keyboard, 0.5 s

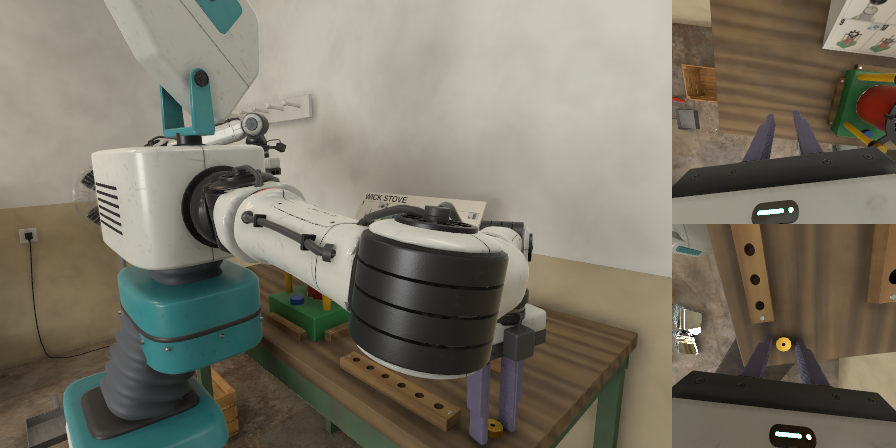R 208 383 487, 0 100 0, 91 -1 41, 43. L -221 180 1132, 0 100 0, 81 0 -58, 35. Base. Camera 398, -1 18 98, 100 3 0

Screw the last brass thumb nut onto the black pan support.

R> r1 x27
